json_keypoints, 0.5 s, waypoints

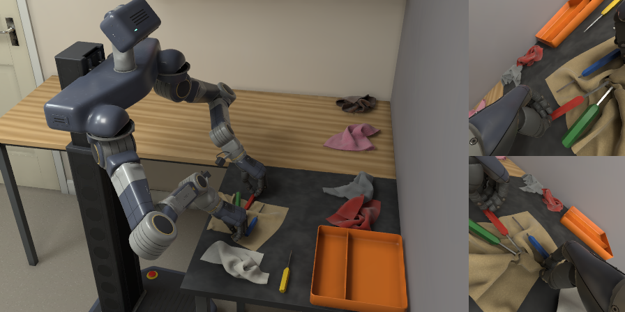R 377 -54 16, 1 9 -100, 96 27 4, 0, tips 19 44 124, 22 58 128, 8 49 125, -12 47 121, -28 49 109. L 381 155 25, 1 3 -100, -100 3 -1, 0, tips 13 -43 121, 21 -57 125, 4 -57 125, -13 -54 122, -27 -55 109. Base. Camera 761 -1295 1129, -25 81 -54, 96 29 -1
{"right": {"points": [375.2, -65.8, 135.2, 366.9, -57.0, 15.4, 386.2, -51.7, 16.1], "thumb": [19.4, 43.8, 123.6], "index": [22.4, 57.6, 127.6], "middle": [7.8, 49.4, 125.1], "ring": [-12.1, 47.3, 121.2], "little": [-27.8, 49.5, 108.7]}, "left": {"points": [379.7, 152.0, 145.1, 370.7, 155.6, 25.1, 390.7, 154.9, 25.2], "thumb": [13.0, -42.6, 121.4], "index": [21.2, -57.2, 124.6], "middle": [3.8, -56.7, 124.5], "ring": [-12.9, -53.7, 121.7], "little": [-27.4, -55.5, 109.4]}, "base": [0.0, 0.0, 0.000]}

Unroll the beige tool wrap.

{"right": {"points": [376.2, -66.9, 134.6, 367.7, -58.7, 14.7, 387.0, -53.4, 15.4], "thumb": [21.4, 80.7, 100.3], "index": [18.0, 26.7, 112.8], "middle": [5.3, 39.1, 119.1], "ring": [-12.0, 47.3, 121.2]}, "left": {"points": [380.4, 157.2, 139.1, 370.9, 161.9, 19.1, 390.9, 161.3, 19.2], "thumb": [13.6, -42.5, 122.0], "index": [20.5, -55.2, 123.9], "middle": [3.8, -56.1, 124.4], "ring": [-12.9, -53.6, 121.7], "little": [-27.3, -55.4, 109.4]}, "base": [-0.4, 0.0, 0.000]}
